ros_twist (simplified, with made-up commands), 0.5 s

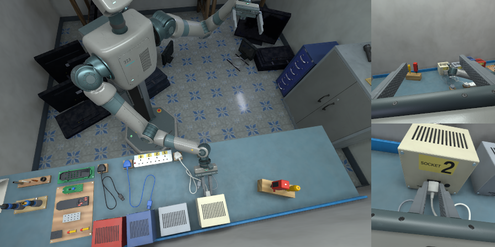R 798 -190 53, 63 -53 -56, -64 -77 0, 25. L 437 488 549, 63 -77 -7, -76 -64 11, 128. Base. Camera 718 -341 1150, -26 33 -91, 75 66 3

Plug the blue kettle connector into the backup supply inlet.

right_twist: {linear: {x: -0.004, y: 0.003, z: 0.001}, angular: {x: 0.00, y: 0.00, z: 0.00}}
right_gripper: {position: 0.039}
left_twist: {linear: {x: -0.001, y: 0.001, z: 0.000}, angular: {x: 0.00, y: 0.00, z: 0.00}}
left_gripper: {position: 0.128}
cmd_vel: {linear: {x: 0.001, y: -0.001}, angular: {z: -0.002}}
